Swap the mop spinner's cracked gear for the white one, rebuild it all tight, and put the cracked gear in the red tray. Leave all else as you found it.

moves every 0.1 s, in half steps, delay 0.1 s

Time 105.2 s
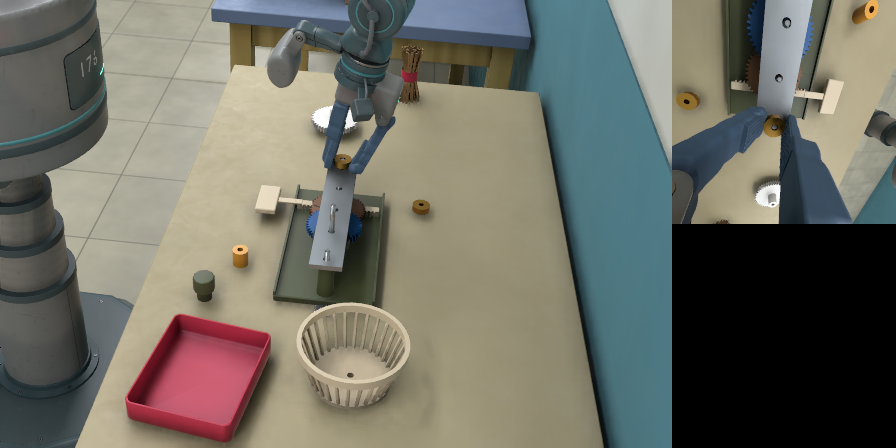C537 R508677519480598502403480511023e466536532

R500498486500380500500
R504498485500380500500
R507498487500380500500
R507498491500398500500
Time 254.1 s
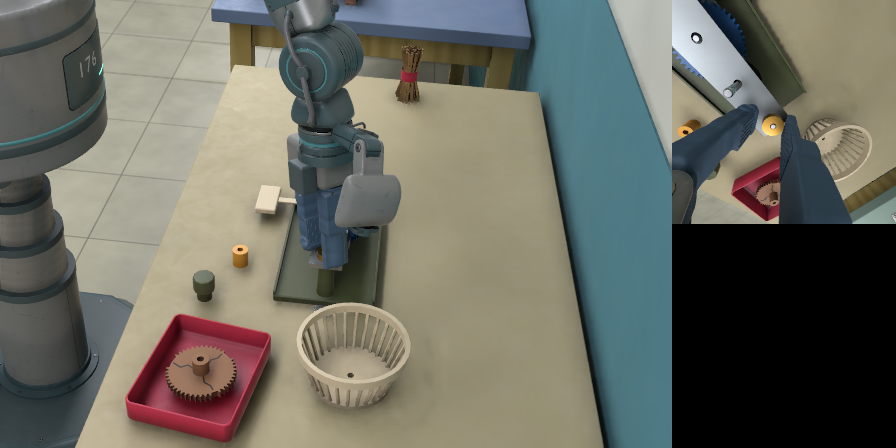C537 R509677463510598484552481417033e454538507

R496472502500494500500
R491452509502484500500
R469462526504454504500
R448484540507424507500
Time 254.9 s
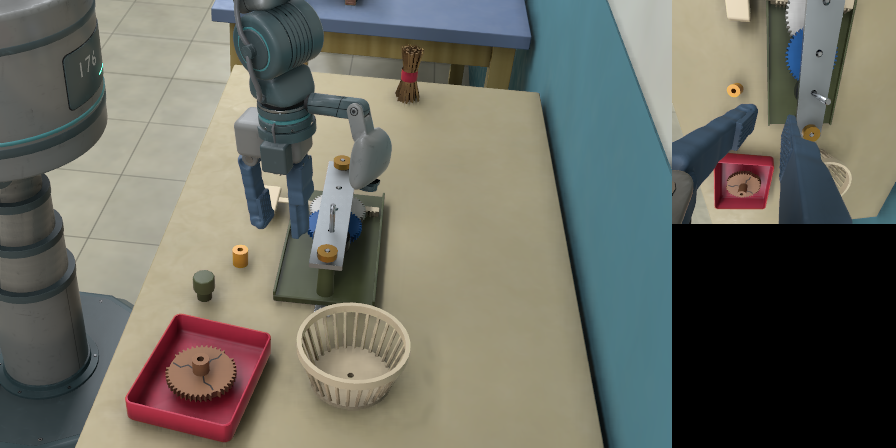C537 R495673473509600497596491474034e448528507

R441540545499414512500
R446544540499422510500
R461542529499446508500
R478534517499470506500
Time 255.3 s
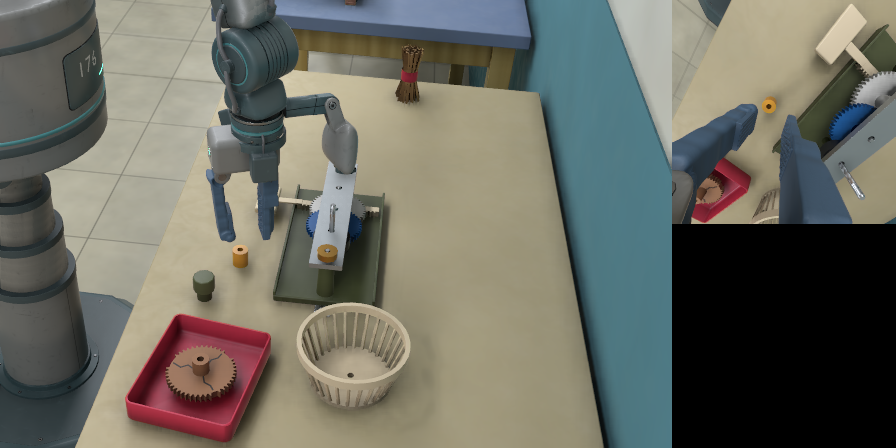C537 R484682482501600500594499533034e449530506

R491518507500488502500
hold
hold
hold
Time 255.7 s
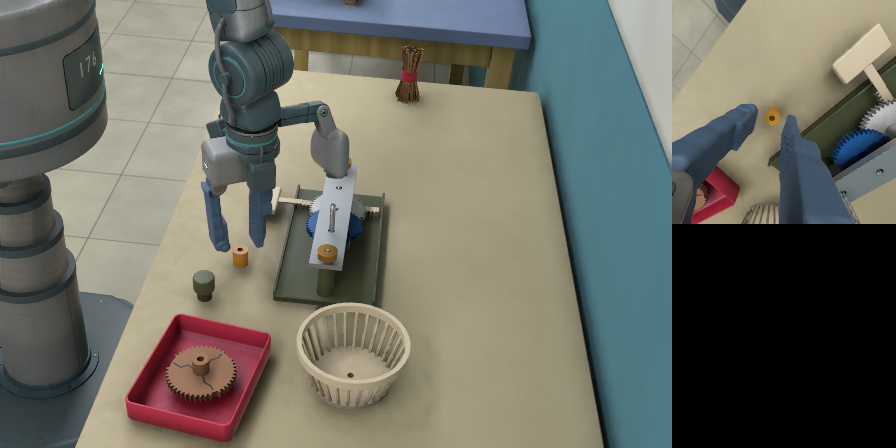C537 R482686483500600500591500541034e451534506

R498508502
R496520500
R494530499
R494530499
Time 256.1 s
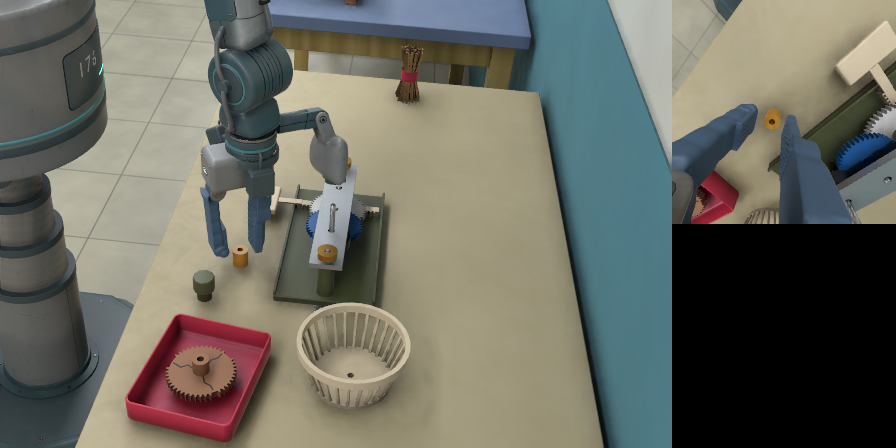C537 R481689483500600500591500541034e452535505

R492522501
R492510501
R494502501
hold
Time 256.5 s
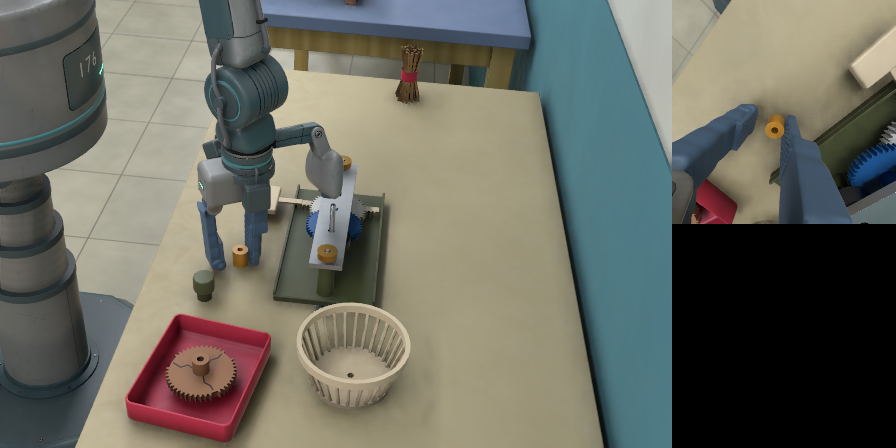C537 R480693483500600500591500541034e453539503

hold
R500498502500500500466
hold
hold
hold
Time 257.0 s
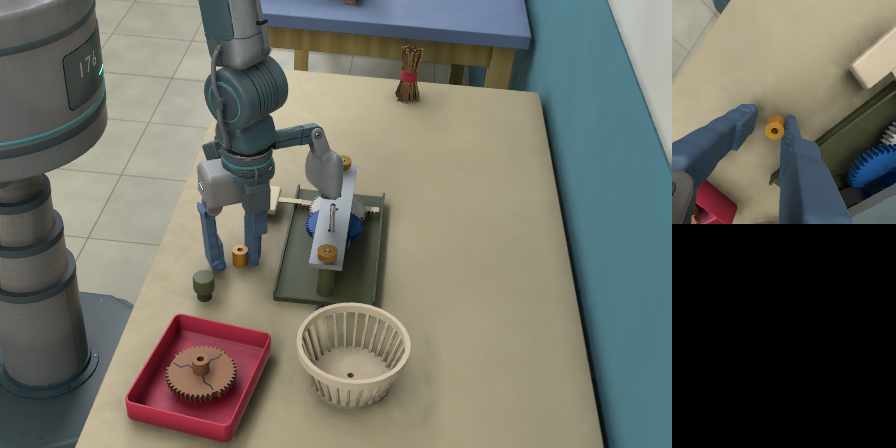C537 R480693483500600500591500541028e453540503

hold
hold
hold
hold
R498482500
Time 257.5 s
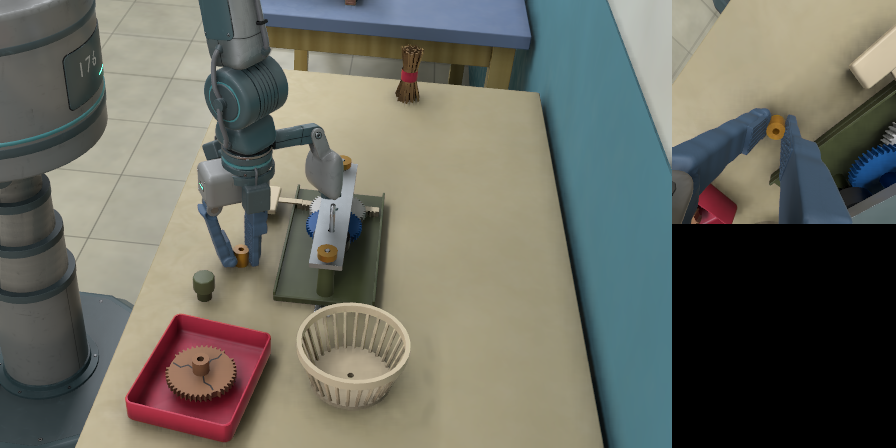C537 R480693483500600500591500541018e453540503

R500462502500498500500
R512436503500484500500
R528420503500470500500
R546414501500454500500
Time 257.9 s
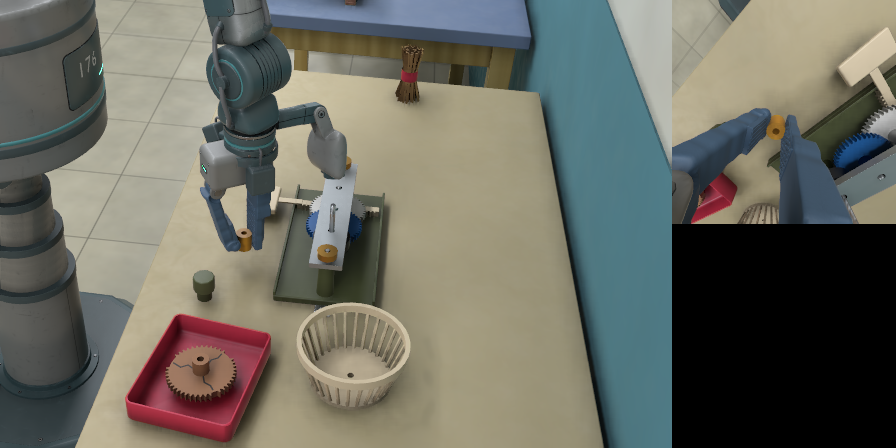C537 R481686483500600500589500545018e451534505

R559420501500442500500
R565428503500434500500
R569434502500430500500
R571446502500426500500
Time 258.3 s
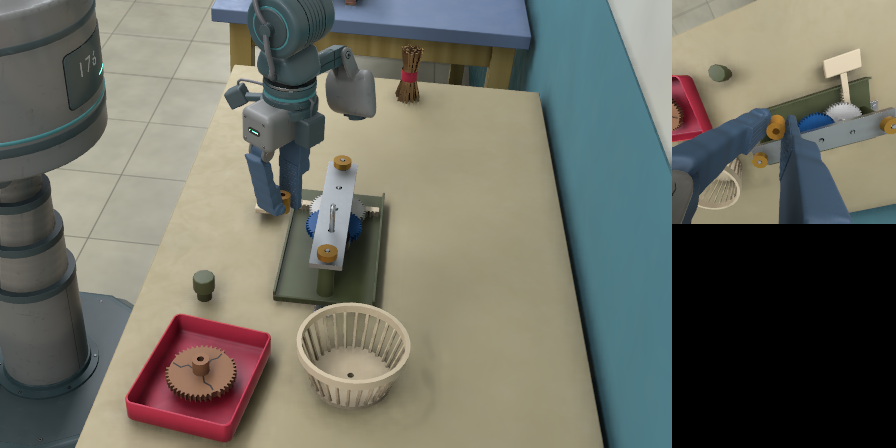C537 R495668483500600500559500581018e449526512

R569462502500428500500
R551490502500448500500
R528510503500472500500
R508512501500488498500
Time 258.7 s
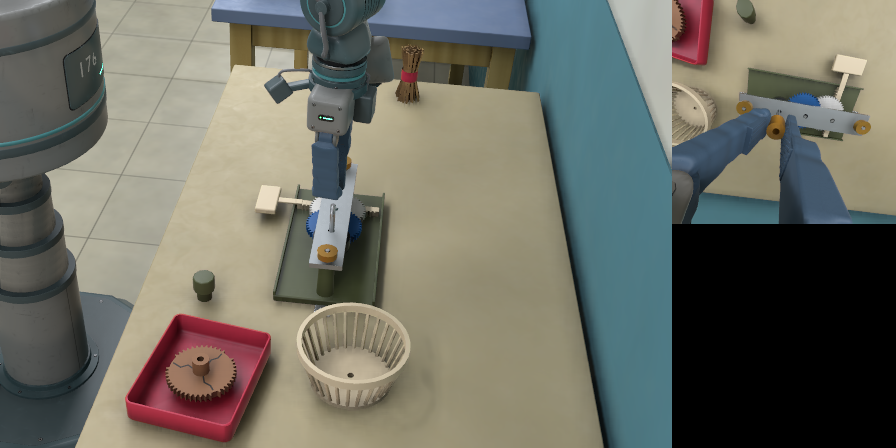C537 R508663483499600500519500598018e452527515

hold
hold
hold
R500504502
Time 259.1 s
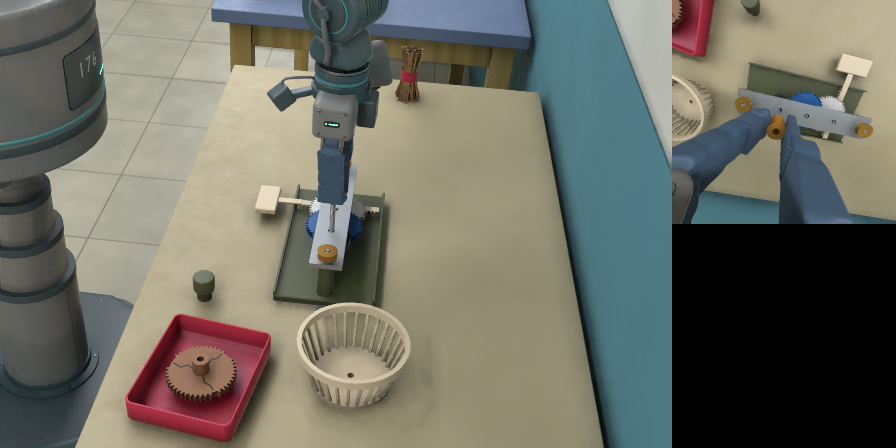C537 R508664483500600500516500599018e453528515

R498512502
R498514502
R498512502
R498514502
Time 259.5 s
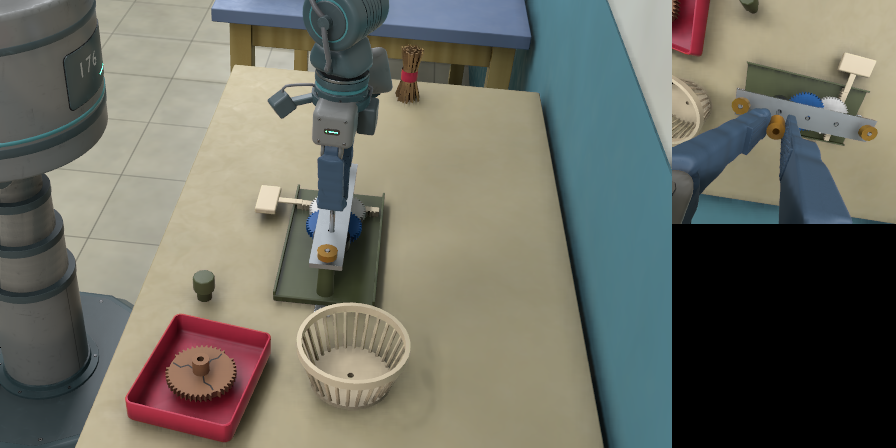C537 R509667483500600500516500599018e454530515

R498516502
R498514502
R498508502
R498502502
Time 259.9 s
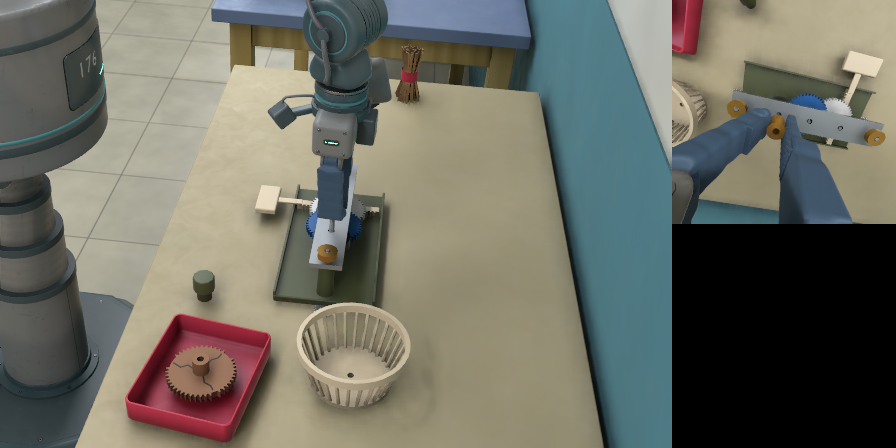C537 R509671483500600500516500599018e456532514

hold
hold
R498506502
R498518502
R498524502
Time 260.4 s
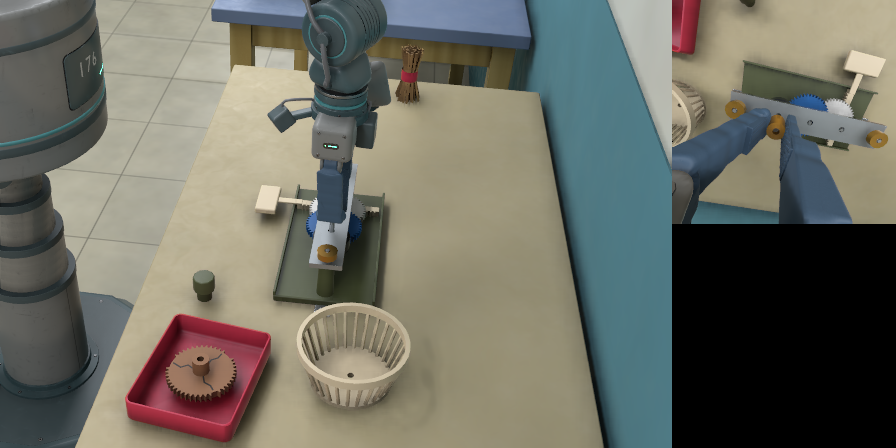C537 R509672483500600500516500599018e456533514

R498524502
R498516502
R498508502502500500515
hold
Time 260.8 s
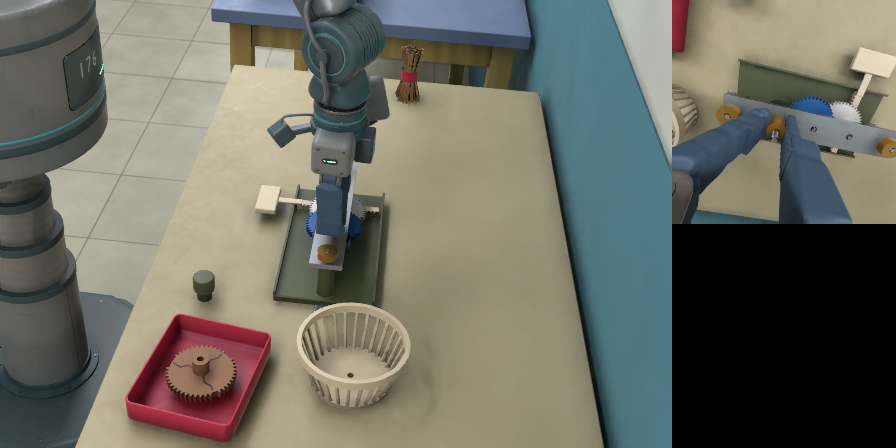C537 R509677483500600500516500599018e458537513

R498498502500500500500
hold
hold
hold
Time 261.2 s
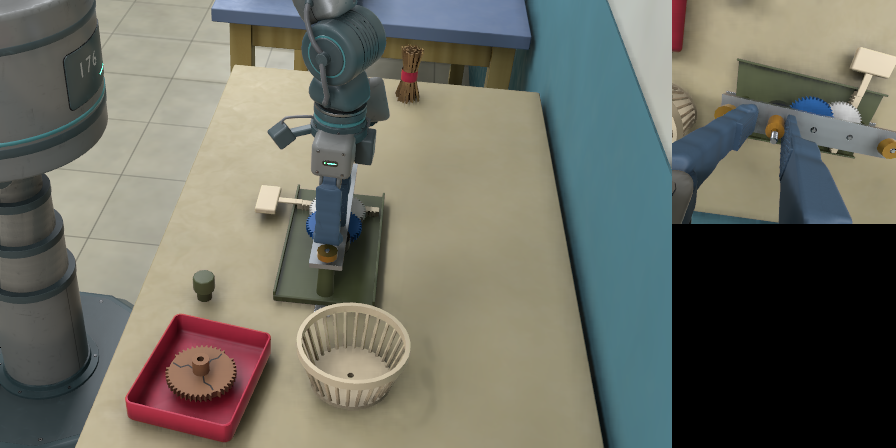C537 R509677483500600500516500599033e458537512

R498494504
R499486508
R499464508
R500440502
R501424490496498500500
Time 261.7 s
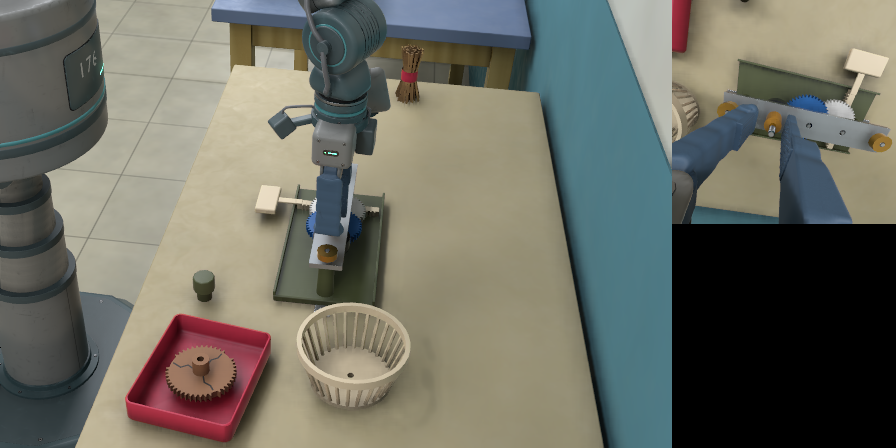C537 R509673484500600500516500599033e457535513

R501428474492494501500
R506466447486488502500
R509506420480484502500
R512534408476482503500
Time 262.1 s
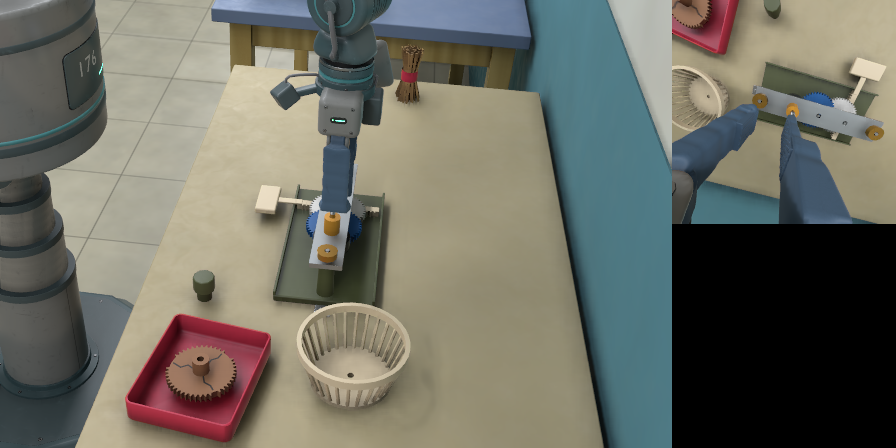C537 R510662475500600493510507599033e453528515

R512538410476480501500
R511542416476482501500
R509544422478484498500
R508540443484488498500
